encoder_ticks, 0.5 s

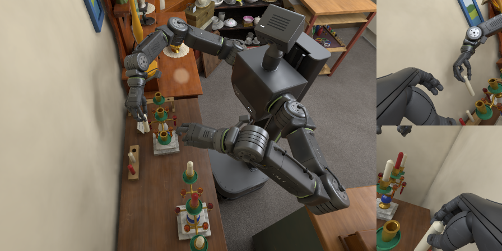R joints 114 29 -103 76 135 -45 -13, 593 1 327, -5 35 -93, 59 77 26, 13, tips 13 24 104, 21 49 106, 5 50 105, -8 35 47, -18 35 43. L joints 101 69 -63 108 112 -59 12, 485 200 421, 18 -46 -87, -74 52 -43, 50, tips 13 -8 105, 20 -71 106, 6 -71 105, -8 -34 56, -18 -33 50. Torso joints 628. Base. Camera 619 512 951, -22 -54 -81, -93 38 0
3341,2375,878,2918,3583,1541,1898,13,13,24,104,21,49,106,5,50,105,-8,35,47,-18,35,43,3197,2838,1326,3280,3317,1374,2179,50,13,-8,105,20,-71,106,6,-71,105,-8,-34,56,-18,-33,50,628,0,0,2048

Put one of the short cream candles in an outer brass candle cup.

3406,2348,874,3003,3552,1578,2019,0,14,36,101,19,42,104,5,45,103,-8,35,47,-18,35,43,3197,2837,1326,3280,3316,1374,2180,50,13,-8,105,20,-71,106,6,-71,105,-8,-34,56,-18,-33,50,628,0,0,2048
